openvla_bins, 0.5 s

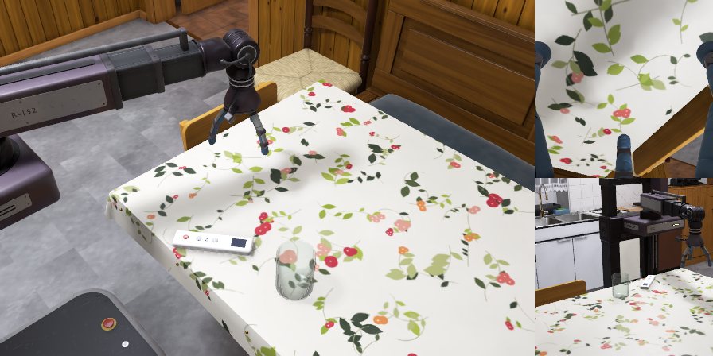R -61 -109 1387, 0 74 67, -68 -49 54, 142, tips 0 -80 147, 69 40 147, -69 40 147. Camera 1773, 0 -74 -67

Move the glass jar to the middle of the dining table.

154 183 67 128 128 128 197 128 138 128 118 123 128 138 123 128
